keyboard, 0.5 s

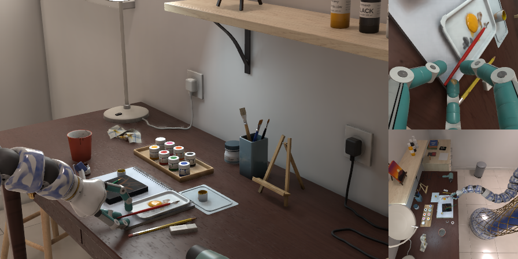R -183 682 1343, 61 64 46, 78 -38 -50, 21, tips 0 -18 146, 16 9 146, -17 9 147. Camera 711, -1 33 94, 100 2 0

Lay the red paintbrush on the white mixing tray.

> a1 r24 s1 k1 j1 z17 thumb 0 -11 0 index 10 5 0 middle -10 6 0
